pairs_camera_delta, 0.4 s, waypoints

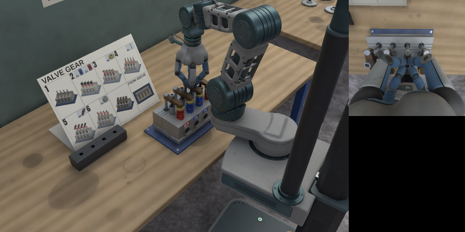R 62 -129 1353, 1 75 66, 100 -3 2, 12, tips 0 -14 157, 16 0 157, 0 17 157, -16 0 158. Base. Camera 996, -1 -75 -67

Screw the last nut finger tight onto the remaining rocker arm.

position x=+1 y=-1 z=+0 rotation rx=+0.2 ry=+28.0 rz=+24.5 grip=-12 thumb thumb_x=+0 thumb_y=+10 thumb_z=-5 index index_x=-14 index_y=+0 index_z=-8 middle middle_x=+0 middle_y=-15 middle_z=-8 ring ring_x=+17 ring_y=+0 ring_z=-8 | base forward=+0 left=+0 turn_left=+0.0
